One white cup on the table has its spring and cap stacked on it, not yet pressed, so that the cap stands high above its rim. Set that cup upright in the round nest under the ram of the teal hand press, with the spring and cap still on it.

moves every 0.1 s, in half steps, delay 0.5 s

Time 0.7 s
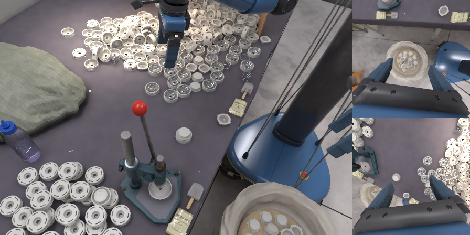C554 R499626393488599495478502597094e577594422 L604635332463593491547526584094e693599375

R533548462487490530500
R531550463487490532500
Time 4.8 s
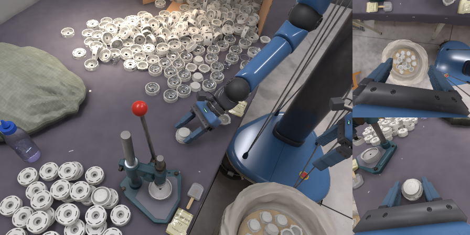C554 R514686364429560463454499589054e608617435 L604652332463593491547526584094e693617375

R499442478
R494456450
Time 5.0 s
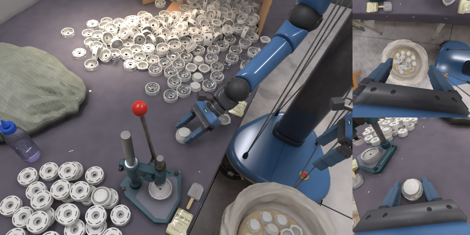C554 R514686364429560463454499589054e608617435 L604652332463593491547526584094e693617375

R490478425
R488494413
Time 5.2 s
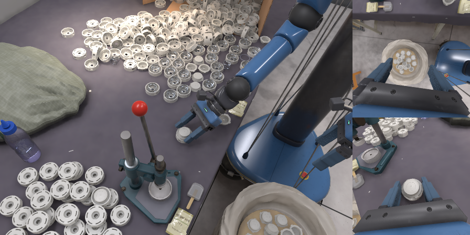C554 R514683364429560463454499589054e609617436 L604653332463593491547526584094e693617375

R488502411
R490504412
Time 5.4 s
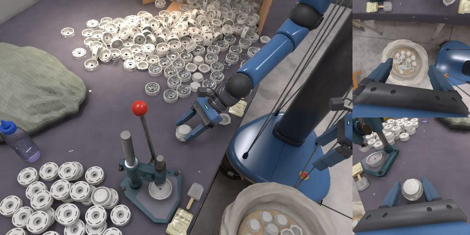C554 R514677362429560463454499589054e609617437 L604652332463593491547526584094e693617375

R493504416
R493502428
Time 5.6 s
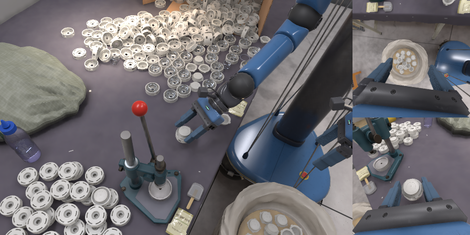C554 R513674354429560463454499589054e605617433 L604652332463593491547527584094e693617375

R495502440
R495502458
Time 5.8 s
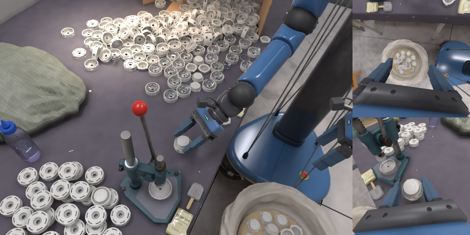C554 R511675344429560463454499589054e600617426 L604653332463593491547526584094e693617375

R496502476
R500500490
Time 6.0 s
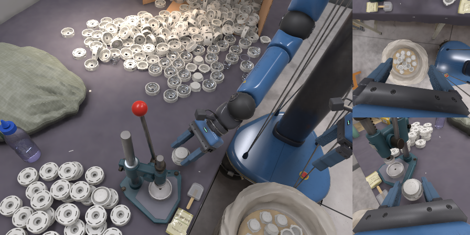C554 R510675334429560463454499589054e595615419 L604653332463593491547526584094e693617375

hold
R500498500
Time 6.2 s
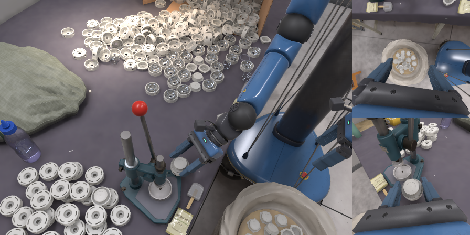C554 R509676326429560463454499589054e592614413 L604652332463593491547526584094e693617375

hold
hold
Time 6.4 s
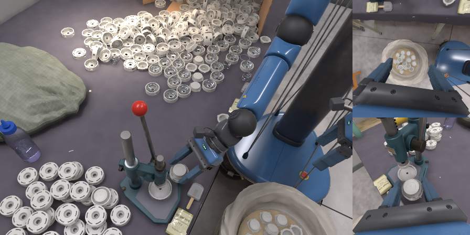C554 R509676325429560463454499589054e591613410 L604653332463593491547526584094e693617375

R491500495
R482500489
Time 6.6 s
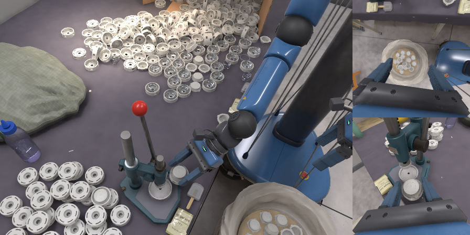C554 R509676324429560463454499589054e591613410 L604653332463593491547526584094e693617375

R473498480
R466500475
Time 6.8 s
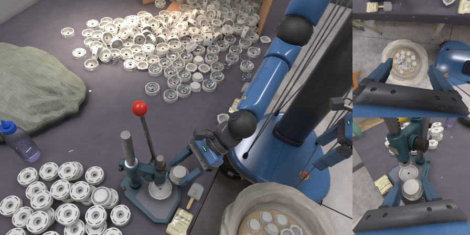C554 R509676324429560463454499589054e591613409 L604652332463593491547526584094e693617375

R462500476
R464500479
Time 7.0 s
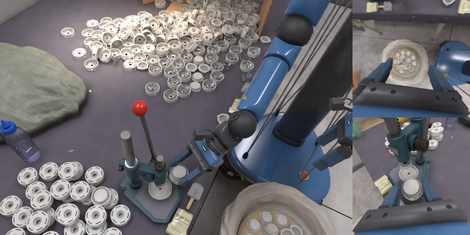C554 R509676324429560463454499589054e590613409 L604652332463593491547526584094e693617375

R473498482
R482498487
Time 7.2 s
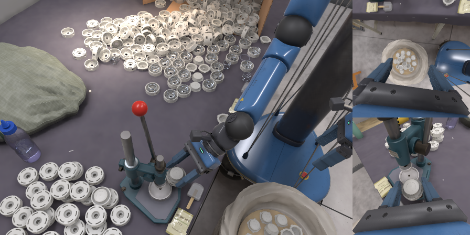C554 R506676322429560463454499589054e588611406 L604652332463593491547526584094e693617375

R489500492
R493504495
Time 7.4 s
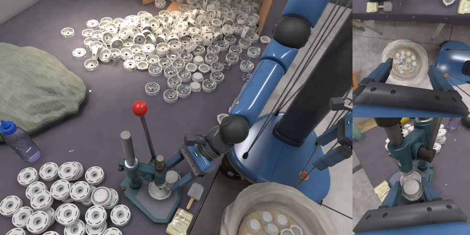C554 R500676318429560463454499589054e584609401 L604653332463593491547526584094e693617375

R496508499
R498508498
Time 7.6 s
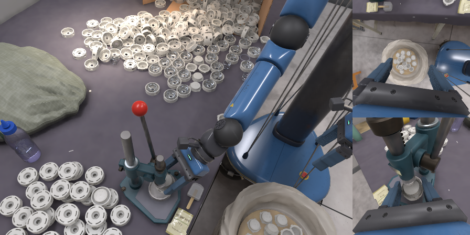C554 R498676317429560463454499589054e581607398 L604653332463593491547526584094e693617375

R500508500
R502506500500500500518
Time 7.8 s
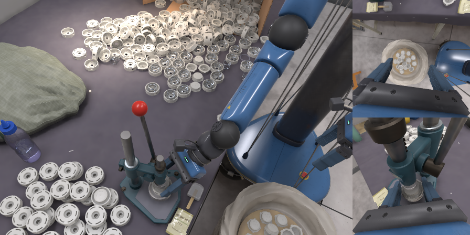C554 R497676316429560463454499589054e579605396 L604652332463593491547526584094e693617375

R502504500
R500502500
